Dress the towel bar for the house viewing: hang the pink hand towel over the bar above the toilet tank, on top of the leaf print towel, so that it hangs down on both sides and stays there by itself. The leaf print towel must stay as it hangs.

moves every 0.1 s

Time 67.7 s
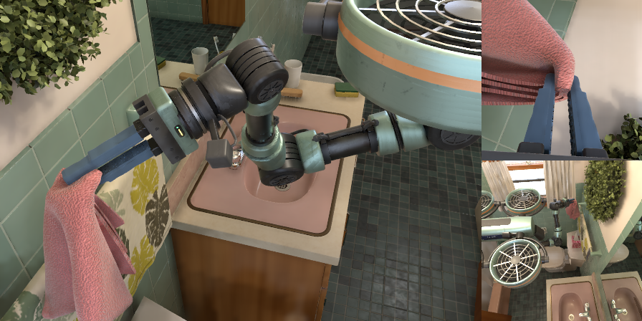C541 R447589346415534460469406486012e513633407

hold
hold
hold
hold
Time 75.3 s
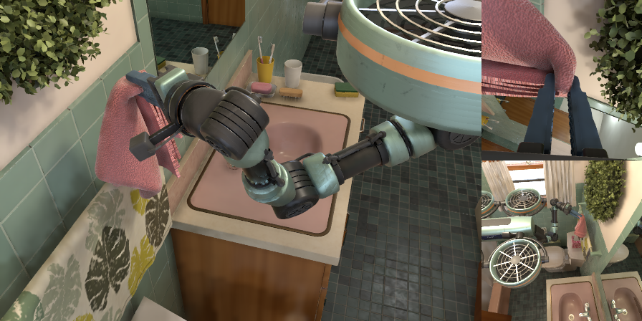C541 R456588402441523578470405506012e517635389

R505500512500513498500e501493489
R504500510500511498500e501493491
R503501508500508498500e501495493
R502500504500505498500
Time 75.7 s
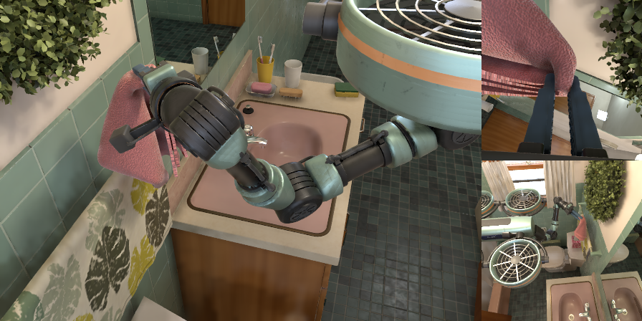C541 R458589407456524586468406510012e518633385

hold
hold
hold
hold
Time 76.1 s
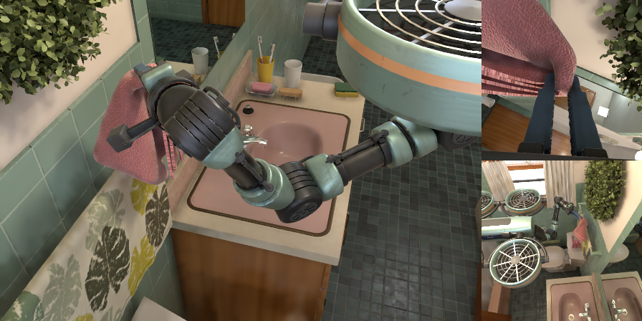C541 R458588407457525587468406511012e517632385

hold
hold
hold
hold
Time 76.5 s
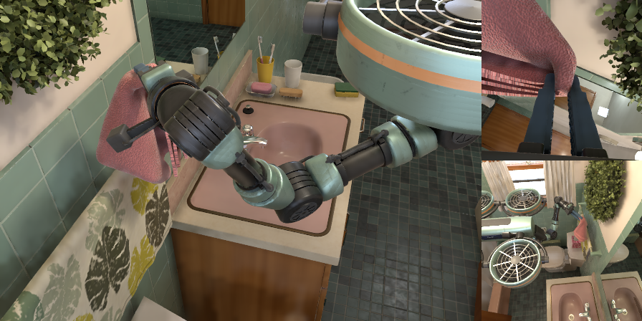C541 R458588407457525587468406511012e517632385

hold
hold
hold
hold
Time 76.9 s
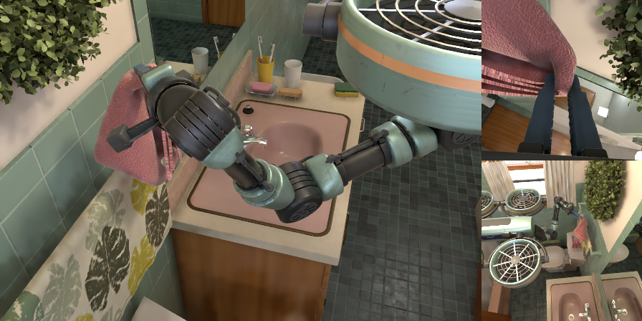C541 R458588407457525587468406511012e517632385

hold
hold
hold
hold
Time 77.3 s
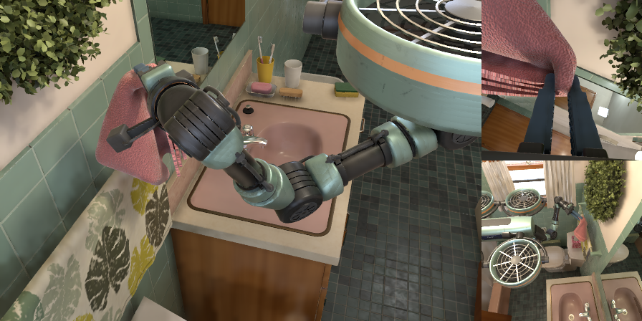C541 R458588407457525587468406511012e517632385

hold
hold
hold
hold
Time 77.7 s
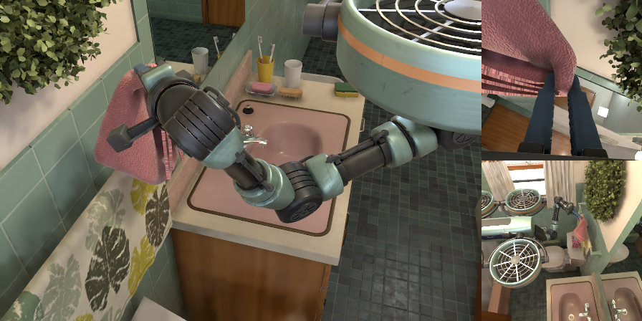C541 R458588407457525587468406511012e517632385

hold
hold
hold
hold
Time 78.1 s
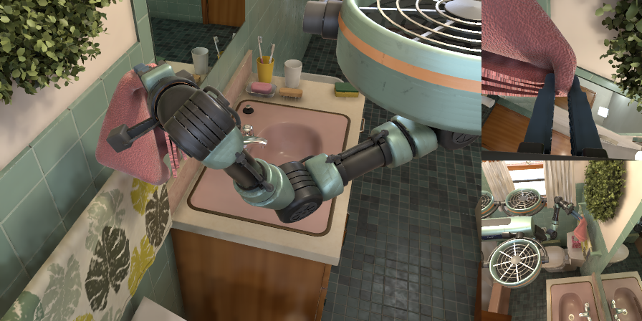C541 R458588407457525587468406511012e517632385

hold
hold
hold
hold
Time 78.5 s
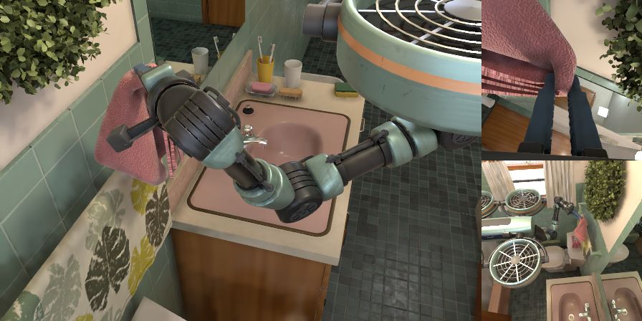C541 R458588407457525587468406511012e517632385

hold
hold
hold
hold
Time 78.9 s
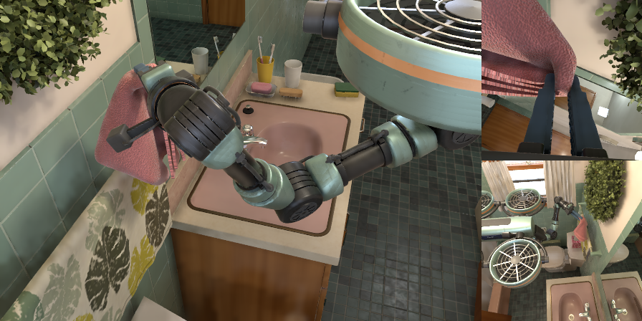C541 R458588407457525587468406511012e517632385

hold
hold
R500500500501499497500
R500500501503498494500e502502497
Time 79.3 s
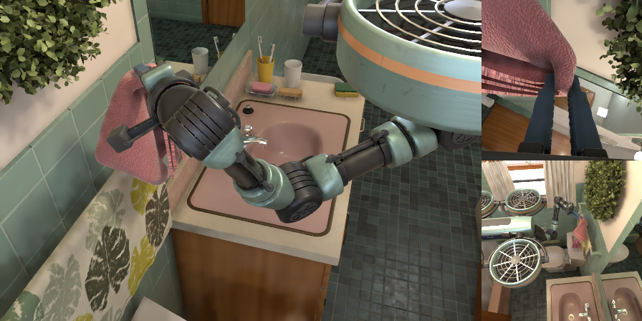C541 R458588407457525587466406510012e517632385

R500499502504497491500e504503493
R500498501506496489500e505504491
R500498501508496488500e505504492
R500499501508495487500e505504492
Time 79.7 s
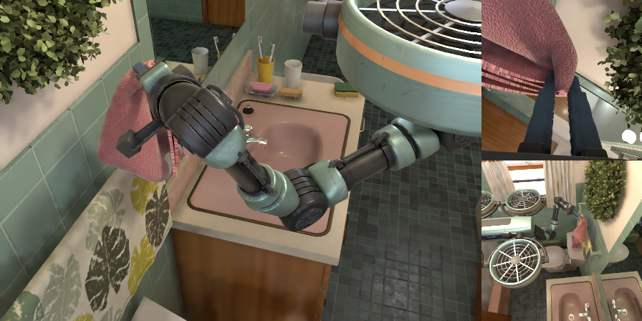C541 R458588408456524587452412500012e519634382

R500499502508495486500e505503491
R500498502508495486500e505503492
R500498502508496487500e505502491
R500498501507496488500e506502490
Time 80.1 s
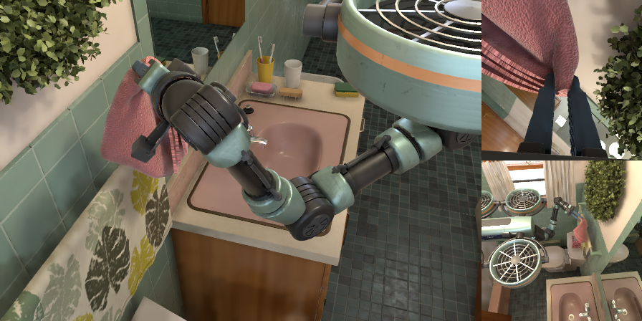C541 R458587409455523586436425487012e521635378

R500499501506496491500
R500499501504498494500e504501495
R500500500502499496500
hold
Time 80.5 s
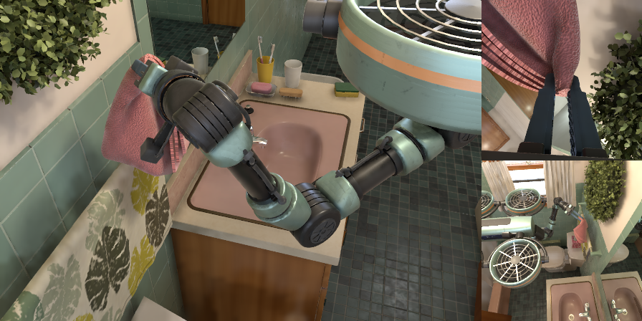C541 R458587409454523586429432481012e523635375

hold
hold
hold
R500499500
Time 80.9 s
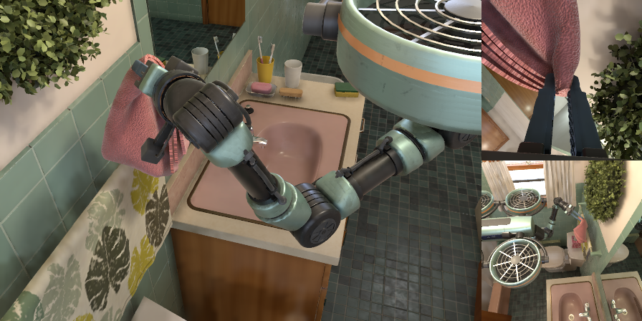C541 R458587409454523586429432480012e523635375

hold
hold
hold
hold
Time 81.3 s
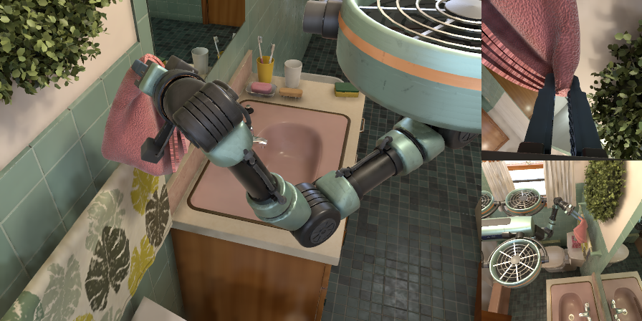C541 R458587409454523586429432480012e523635375

hold
hold
hold
hold
